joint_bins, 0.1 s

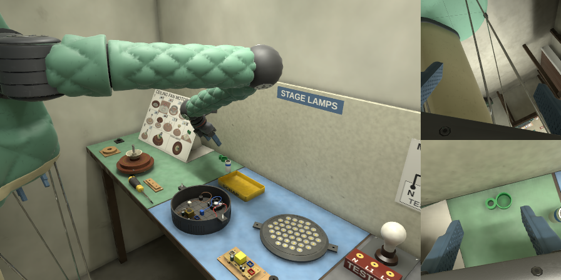R joints 87 45 -118 107 41 -67 -75, 801 -263 112, 51 -23 -83, -40 -92 1, 70. L joints -42 33 6 131 71 -85 42, 244 277 -8, -16 -65 -74, 51 -70 50, 110. Torso joints 869. Base. Camera -295 -895 679, 79 46 -41, 50 -87 -2

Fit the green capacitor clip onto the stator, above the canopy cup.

124 127 128 123 125 130 131 162 128 128 128 128 128 128 128 255 128 128 128 128
